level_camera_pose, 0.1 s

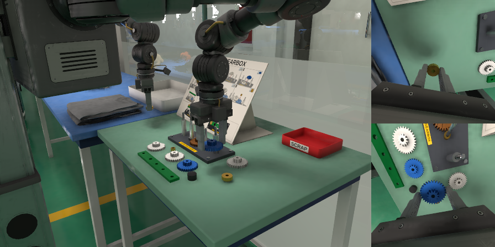R 59 333 768, 0 100 0, 85 0 53, 62. L -161 326 1145, 0 100 0, 14 0 -99, 28. Base. Camera 1220, -2 33 94, 100 5 0
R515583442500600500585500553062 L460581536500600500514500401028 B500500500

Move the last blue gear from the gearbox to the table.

R515595440500600500585500553052 L460582536500600500514500401000
